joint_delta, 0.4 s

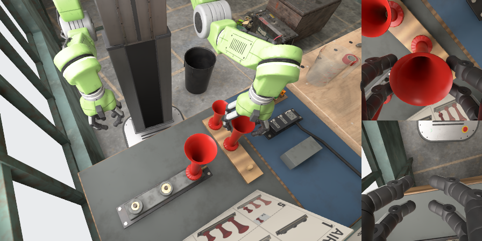R joints 0 -48 41 124 110 160 20, 260 -197 121, 0 0 -100, 0 100 0, 17, tips 18 -17 146, 18 17 146, -18 16 146, -18 -16 146. L joints -1 -29 81 62 119 150 -6, 446 188 164, 0 0 -100, 58 81 -1, 59, tips 19 37 146, 18 -38 146, -18 -38 146, -18 38 146. Torso joints 828. Base. Camera 658 -114 715, -46 20 -86, 36 93 3

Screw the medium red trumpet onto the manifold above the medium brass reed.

R500495509497496505496499t500500501i500500500m500500500r500500499 L501506461520527467526466t500482500i500519500m500519500r500482500 T498 B500500500
